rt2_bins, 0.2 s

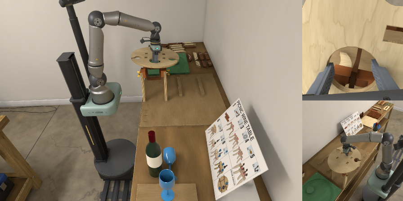R 427 119 287, -7 -17 -98, -25 96 -15, 62. Base. Camera 502 -1122 929, -8 78 -62, 100 4 -8

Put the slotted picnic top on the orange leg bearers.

0 124 128 128 128 128 128 85 128 128 128
